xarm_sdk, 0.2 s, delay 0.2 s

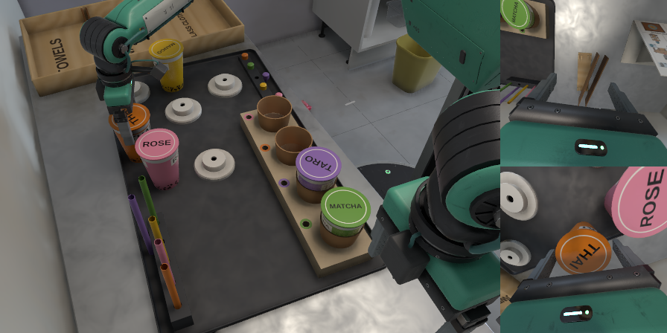R 775 -171 864, 0 0 -100, 23 97 0, 106. L 547 452 1097, 0 -1 -100, 1 100 -1, 99. Camera 764 569 1516, -22 -61 -76, -94 35 -1
right.set_servo_cartesian([775.3, -170.9, 864.2, -180.0, 0.3, 166.5])
right.set_gripper_position(819)
left.set_servo_cartesian([547.3, 452.5, 1096.6, -179.7, -0.2, 179.5])
left.set_gripper_position(765)

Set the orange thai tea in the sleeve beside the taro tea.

right.set_servo_cartesian([775.8, -171.0, 864.2, -179.8, 0.7, 166.5])
right.set_gripper_position(656)
left.set_servo_cartesian([547.4, 452.5, 1096.6, -179.7, -0.2, 179.5])
